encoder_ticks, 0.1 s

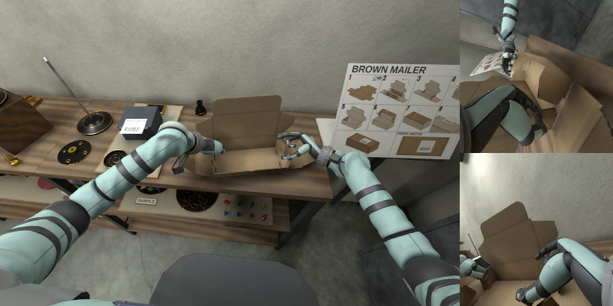R joints 22 30 -19 79 126 -49 1, 511 -116 76, -10 95 -30, 97 16 17, 41, tips 12 1 104, 12 72 105, 5 37 62. L joints 30 33 -34 103 64 -68 -26, 492 105 38, 47 8 -88, -17 99 0, 0, tips 15 -31 90, 16 -43 92, 6 -38 53. Torso joints 308. Base. Head 6 50. Camera 99 8 578, 59 7 -80, 10 -99 -1
2303,2386,1829,2949,3487,1489,2059,41,12,1,104,12,72,105,5,37,62,2387,2427,1664,3223,2779,1275,1749,0,15,-31,90,16,-43,92,6,-38,53,308,0,0,2048,2116,2617

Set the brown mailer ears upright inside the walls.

2309,2404,1816,2970,3475,1504,2100,35,13,5,104,13,67,105,5,37,63,2382,2426,1661,3216,2777,1282,1741,0,16,-44,83,19,-30,82,6,-38,53,308,0,0,2048,2116,2617
